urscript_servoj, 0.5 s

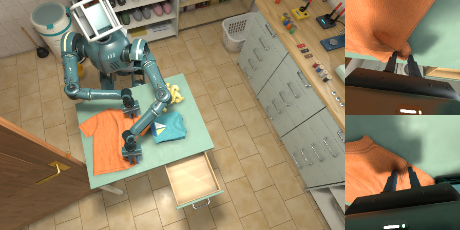R joints 85 -16 -99 86 -109 78 -102, 350 193 816, 24 12 -96, -45 89 0, 30. L joints 86 37 -101 75 -118 60 -115, 651 261 817, 49 13 -86, -26 96 -1, 29. Torso joints 313. Base. Camera 897 529 2184, -40 -5 -92, -14 99 0
servoj([1.4911, -0.2752, -1.7337, 1.4945, -1.9097, 1.3645, -1.7775]) # right
rq_move(186) # right
servoj([1.5048, 0.6452, -1.7649, 1.3124, -2.0519, 1.0466, -2.0147]) # left
rq_move(187) # left
set_torso([0.313])
set_base([0.000, 0.000, 0.0000])

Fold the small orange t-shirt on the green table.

servoj([1.4869, -0.2780, -1.7372, 1.4856, -1.9052, 1.3634, -1.7834]) # right
rq_move(202) # right
servoj([1.5014, 0.6433, -1.7654, 1.3043, -2.0447, 1.0452, -2.0243]) # left
rq_move(201) # left
set_base([0.000, 0.000, 0.0002])
